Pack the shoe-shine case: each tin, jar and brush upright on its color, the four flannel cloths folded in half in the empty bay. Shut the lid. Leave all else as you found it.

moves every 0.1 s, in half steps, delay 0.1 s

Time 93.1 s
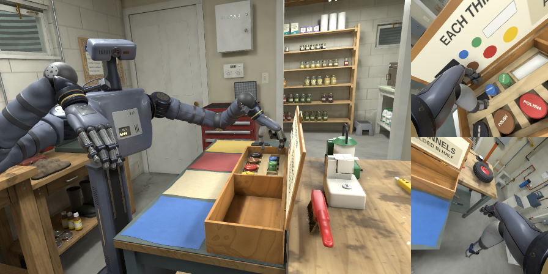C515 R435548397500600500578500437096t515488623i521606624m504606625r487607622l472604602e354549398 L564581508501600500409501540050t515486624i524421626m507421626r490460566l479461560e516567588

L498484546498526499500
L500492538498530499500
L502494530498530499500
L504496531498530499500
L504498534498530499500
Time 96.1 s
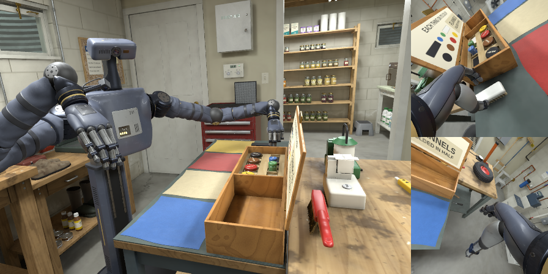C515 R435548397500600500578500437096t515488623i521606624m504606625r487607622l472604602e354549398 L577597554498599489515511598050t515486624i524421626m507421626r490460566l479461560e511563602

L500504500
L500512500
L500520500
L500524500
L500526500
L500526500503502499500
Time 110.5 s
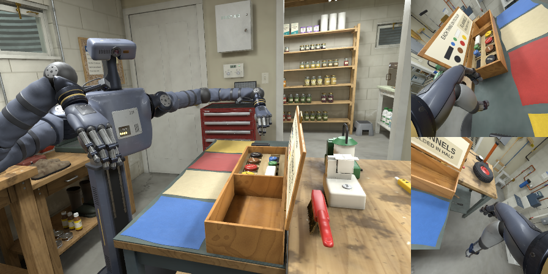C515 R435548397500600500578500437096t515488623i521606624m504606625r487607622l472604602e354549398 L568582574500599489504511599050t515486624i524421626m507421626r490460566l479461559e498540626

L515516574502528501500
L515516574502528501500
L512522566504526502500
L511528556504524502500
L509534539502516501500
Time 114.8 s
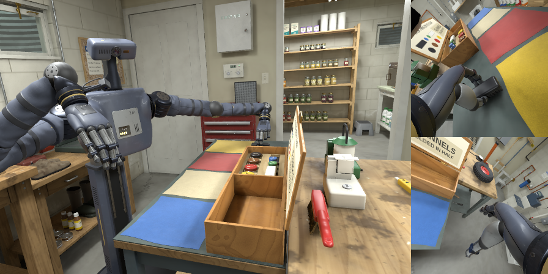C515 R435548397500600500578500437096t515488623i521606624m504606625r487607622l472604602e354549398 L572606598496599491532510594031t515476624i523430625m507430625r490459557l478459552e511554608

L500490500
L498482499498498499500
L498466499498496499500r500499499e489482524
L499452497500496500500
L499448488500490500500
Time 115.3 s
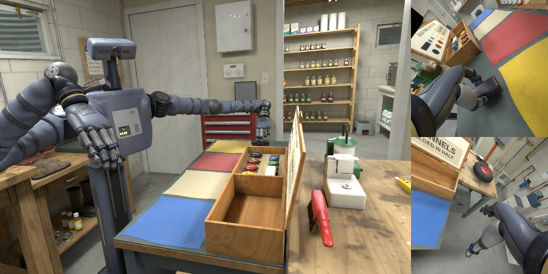C515 R435548397500600500578500437096t515488623i521606624m504606625r487607622l472604602e354549398 L572599598497599490530510595031t515476624i523430625m507430625r490458556l478459551e509550612

L500454475498484499500
L501462469498478499500
L500468466499472502500
L500470462499470502500
L500470457498468499500
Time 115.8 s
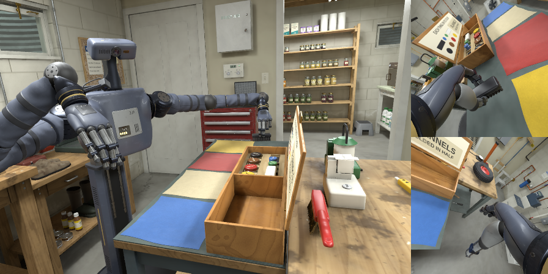C515 R435548397500600500578500437096t515488623i521606624m504606625r487607622l472604602e354549398 L572590591498599490511510599031t515476624i523430625m507430625r490458556l478459551e503545620

L499470454498468499500
L499470454500470500500
L500470453500470500500
L500472453498468499500
L500474453498468499500
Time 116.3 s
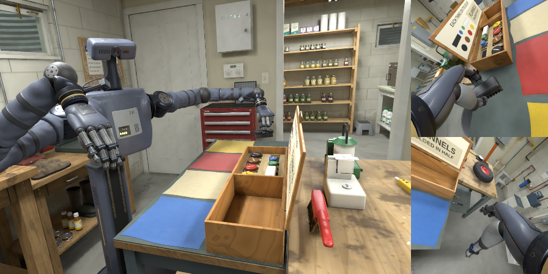C515 R435548397500600500578500437096t515488623i521606624m504606625r487607622l472604602e354549398 L572582578502599490482510598031t515476624i523430625m507430625r490458556l478459551e496535628

L500474453500470500500
L500476450500470500500
L499482447498470499500
L500488445498470499500
L500492445500470500500
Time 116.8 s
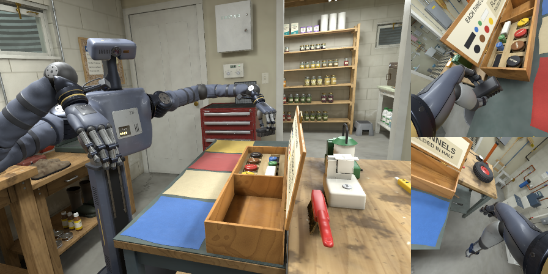C515 R435548397500600500578500437096t515488623i521606624m504606625r487607622l472604602e354549398 L572576562505599491452511587031t515476624i523430625m507430625r490458556l478459551e493530630

L499496443500470500500
L500496441500468500500
L498496440498468499500
L497498442498470499500
L499498443500470500500
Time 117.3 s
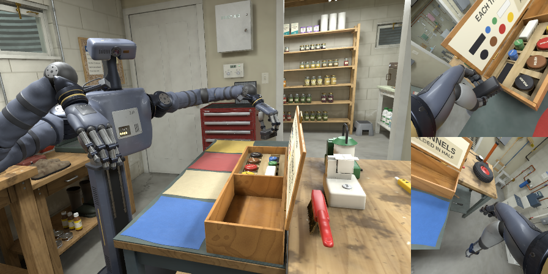C515 R435548397500600500578500437096t515488623i521606624m504606625r487607622l472604602e354549398 L572575546507599492429511570031t515476624i523430625m507430625r490458556l478459551e498539626

L500498441500468500500
L500498441500468500500
L500496441500470500500
L499498447500470500500
L498502453500470500500
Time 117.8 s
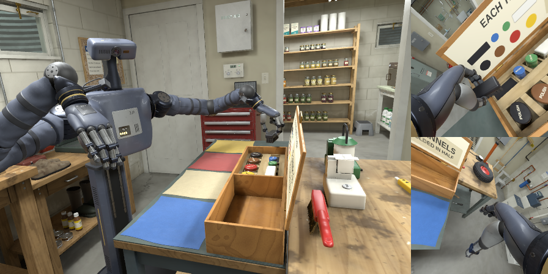C515 R435548397500600500578500437096t515488623i521606624m504606625r487607622l472604602e354549398 L572574531509599494412511546031t515476624i523430625m507430625r490458556l478459551e508555611

L499510456501474498500
L499524459501480498500
L500538470500490500500
L499546486
L499542497
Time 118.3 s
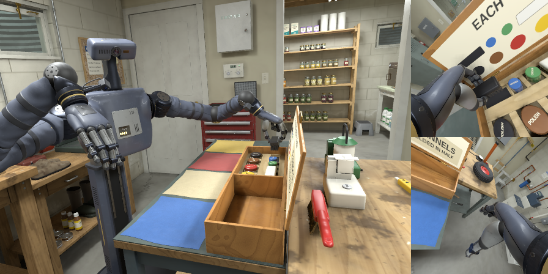C515 R435548397500600500578500437096t515488623i521606624m504606625r487607622l472604602e354549398 L572582522510599496406511532031t515476624i523430625m507430625r490458556l478459551e512562602

L499530502
L499516502
Lt500483496i500508498
hold
hold
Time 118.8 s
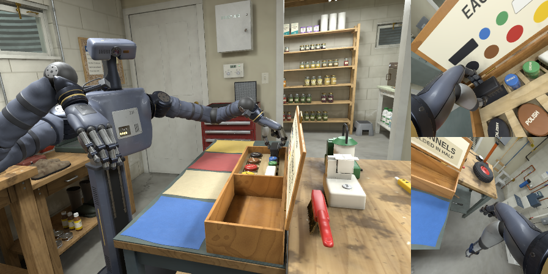C515 R435548397500600500578500437096t515488623i521606624m504606625r487607622l472604602e354549398 L572586522510599496406511532031t514476624i524431625m507430625r490458556l478459551e511563603

hold
hold
L500500500
L500502500502498501500
L500504500
L501506498
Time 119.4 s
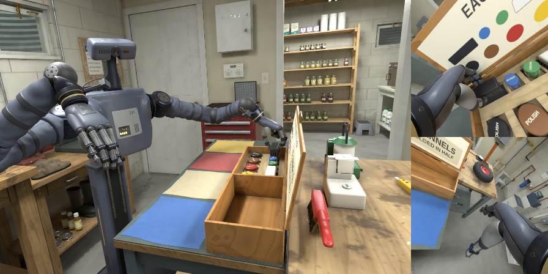C515 R435548397500600500578500437096t515488623i521606624m504606625r487607622l472604602e354549398 L572587522510599496406510531031t513476624i524431625m507430625r490458556l478459551e511563602

L500508500500498500500t503483496m499509497
L500510500
L498510499500498500500
L498510499500496500500
L500510500
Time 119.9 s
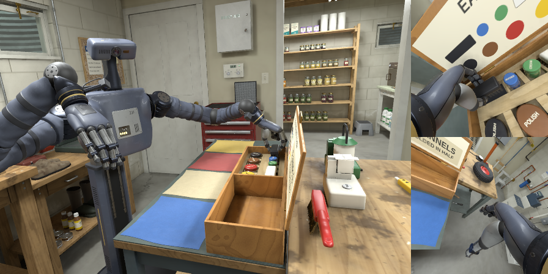C515 R435548397500600500578500437096t515488623i521606624m504606625r487607622l472604602e354549398 L572590522510599497405510529031t515477624i524431625m506430625r490458556l478459551e511564602

L500510500502498501500
L500510500
L500510500
L500512500
L498510499
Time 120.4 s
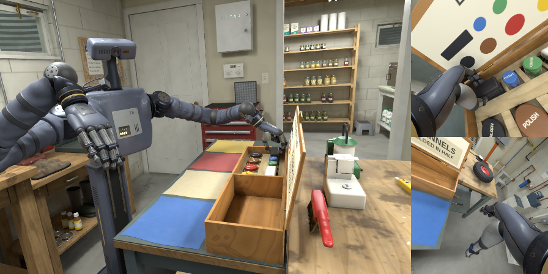C515 R435548397500600500578500437096t515488623i521606624m504606625r487607622l472604602e354549398 L572592522509600497405510528031t515477624i524431625m506430625r490458556l478459551e510565601

L498508499
L500506500
L500506500
hold
hold
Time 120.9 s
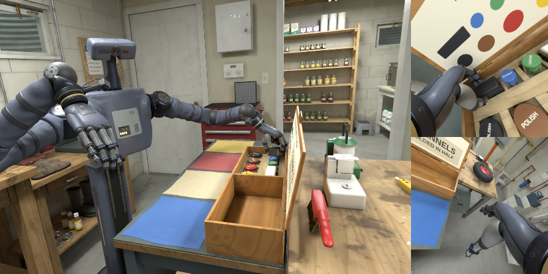C515 R435548397500600500578500437096t515488623i521606624m504606625r487607622l472604602e354549398 L572594522510600497405510528031t515477624i524431625m506431625r490458556l478459551e510566602

hold
L499500502t500491498i499504499m500504499
Lt499500500i500501500m501500500
L497500501t500502500i500499500m500499500
Lt500502500i500497500m500497500
L497496501t500503500i500496500m499496500
